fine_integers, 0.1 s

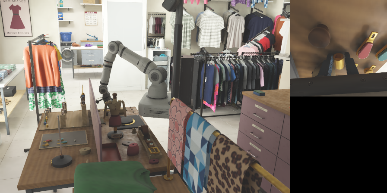R 468 -182 18, -26 -22 -94, 65 -76 0, 27. Base. Camera -150 1818 786, 16 -94 -29, -99 -17 2
46848,-18164,1814,27972,10256,-4918,2688,0,0,0

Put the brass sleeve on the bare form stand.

46884,-18218,1758,27969,10270,-4912,0,-7,0,1
